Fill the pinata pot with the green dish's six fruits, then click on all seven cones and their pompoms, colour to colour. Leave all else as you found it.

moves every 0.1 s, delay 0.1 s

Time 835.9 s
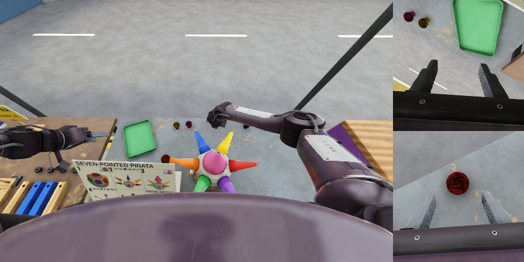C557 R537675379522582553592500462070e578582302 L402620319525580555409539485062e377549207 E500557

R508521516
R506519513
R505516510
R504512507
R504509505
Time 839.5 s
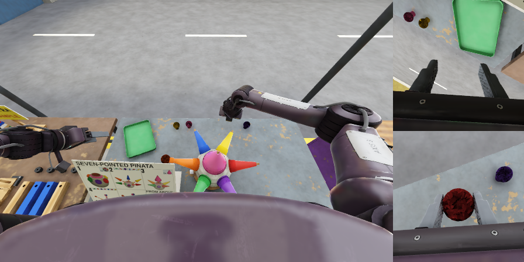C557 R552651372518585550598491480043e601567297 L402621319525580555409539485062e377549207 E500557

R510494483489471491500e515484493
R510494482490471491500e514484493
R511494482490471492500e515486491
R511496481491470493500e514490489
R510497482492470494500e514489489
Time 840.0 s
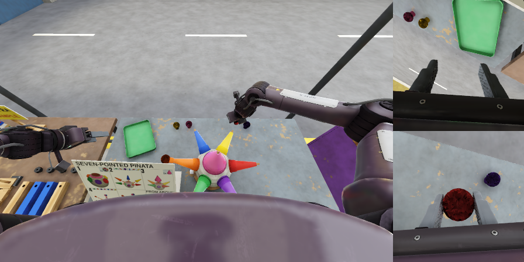C557 R558648363508591540590476537043e610560291 L402621319525580555409539486062e377549207 E500557

R510497482493470494500
R511497482494469495500
R511498481494469495500
R510498481495469496500
R510498482496469497500
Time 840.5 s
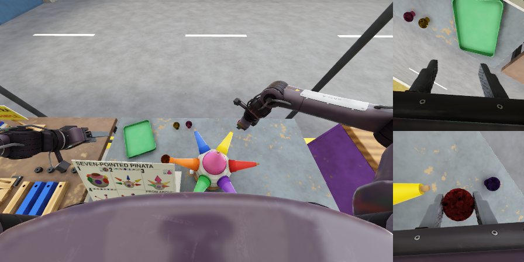C557 R563647353497595530550475583043e618555283 L402621319525580555409539485062e377549207 E500557

R510498481496468498500
R510499481497468498500
R510499481498468499500e509494487
R510499482499468500500e508492488
R510500482500468500500
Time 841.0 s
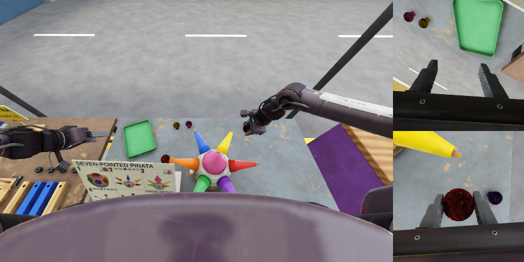C557 R568646343485597519492480598043e623552275 L402621319525580555409539485062e377549207 E500557

R510500481500469501500
R510500481501469502500
R510500481502468502500
R510501481502468503500
R510501481503468504500
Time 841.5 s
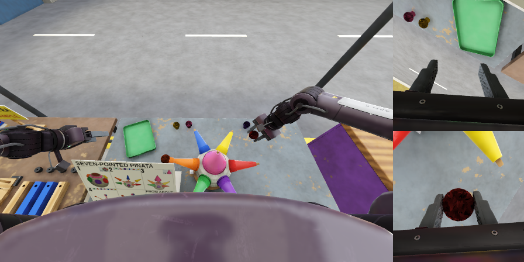C557 R573646333474596509438477575043e627551267 L402620319525580555409539485062e377549207 E500557

R510501481504469504500
R509501481505469505500
R509501481505469506500
R510502481506469506500
R509502481507470507500e503497493
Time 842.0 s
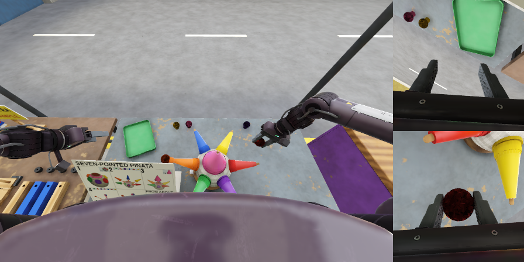C557 R579647323463593498410465525043e630551261 L402620319525580555409539485062e377549208 E500557

R509502481507470508500
R509502482508470509500
R509502481508471509500
R508502481509471509500
R508503481510471510500
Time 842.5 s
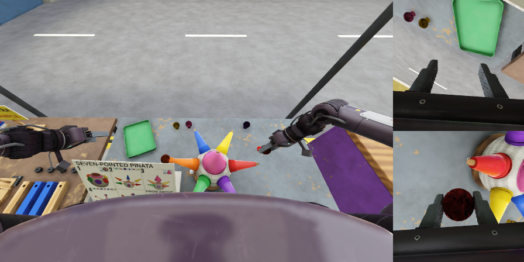C557 R583649314454588488416453474043e631551258 L402621319525580555409539485062e377549208 E500557

R508503481510472511500
R508504481511473512500
R507504481511474512500
R505504483510476511500
R502504486509480510500
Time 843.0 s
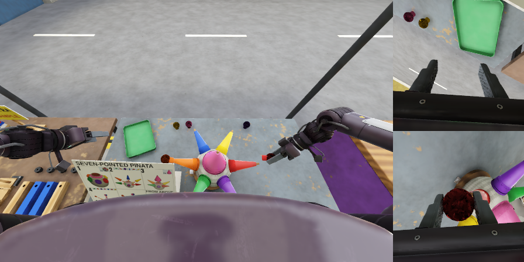C557 R588651304445581479454449428043e631552256 L402621319525580555409539485062e376549208 E500557

R499504490507485508500
R498502494504492504500
hold
R500499499501500500500
hold
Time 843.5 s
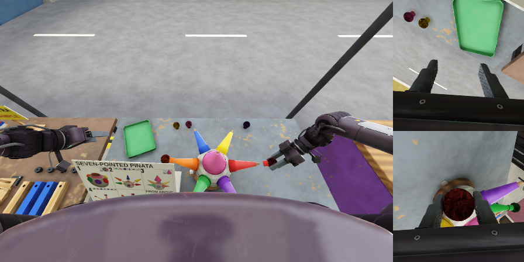C557 R588652300441577474478453414044e631553257 L402621319525580555409539485062e377549208 E500557

R499500500
R494502500500499500500
R489504500
R488504500
R490503500
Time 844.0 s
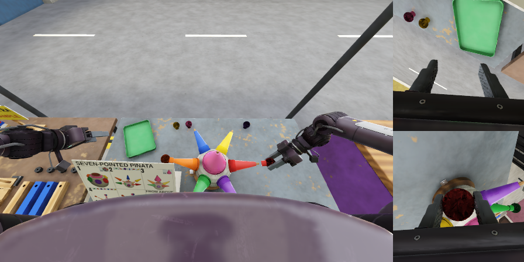C557 R584654300442577473478454414044e630553259 L402621319525580555409539485062e376549208 E500557

R490503499
R489503499
R489502500
R489501500500500500500
R488501500
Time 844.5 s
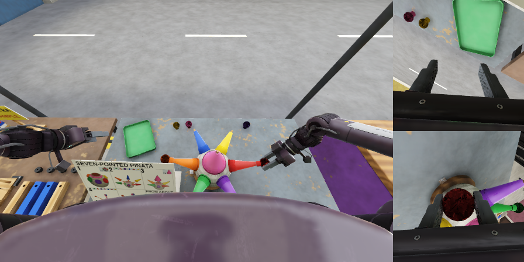C557 R579655301442577473478454414044e629554261 L401620319525580555409539486062e376549208 E500557

R490501499
hold
hold
hold
R493502499
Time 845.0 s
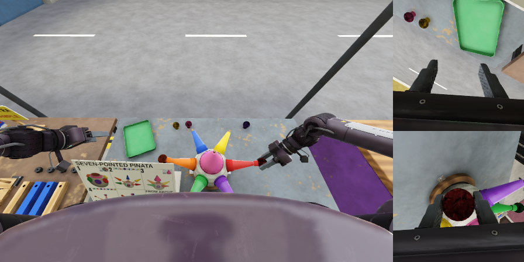C557 R577655301442577473478454414044e629554261 L401620319525580555409539485062e376549208 E500557

R492503499500499500500
R492503499
R491503499
hold
hold
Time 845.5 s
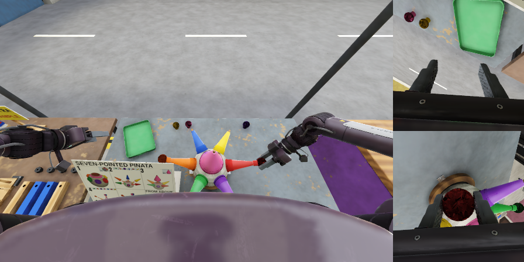C557 R576655302442577473479453414044e628554262 L401620319525580555409539485062e375549208 E500557

R494502498
R497501498
R500500498
R503499498
hold
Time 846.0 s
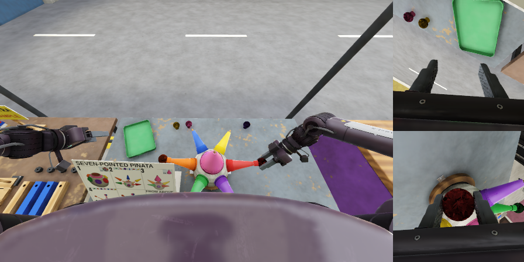C557 R578655301442577473478454414044e630554261 L402621319525580555409539485062e377549208 E500557

hold
hold
R502498499500500500518
hold
R503499499
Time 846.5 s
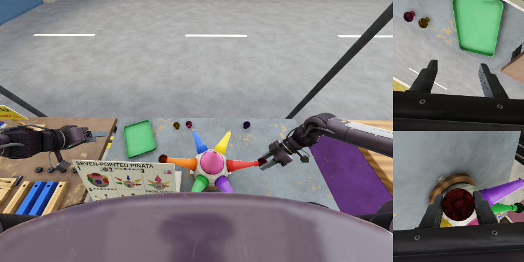C557 R578655301442577473478453414044e630554261 L402621319525580555409539485062e377549207 E500557

hold
hold
hold
hold
hold
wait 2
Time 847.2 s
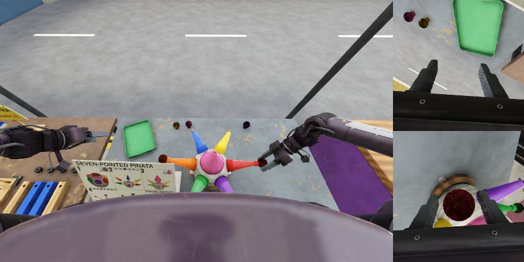C557 R578655301442577473478454414062e630554261 L402621319525580555409539485062e377549208 E500557

R499499499
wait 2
R500500499
hold
R502497500
R513482505
R524469511499503499500
